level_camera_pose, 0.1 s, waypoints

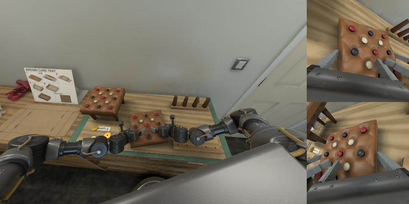R 40 677 365, -51 64 57, 85 29 43, 110. L -118 677 341, 32 64 70, 94 -30 -16, 110. Base. Head -16 49. Camera 745, 0 75 66, 100 0 0
R510669341449564557585529543110 L470669335532564570594470484110 B500500500 E500500

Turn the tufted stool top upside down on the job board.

R506660341445572542583539540110 L474660336539572558591461487110 B501500500 E505500
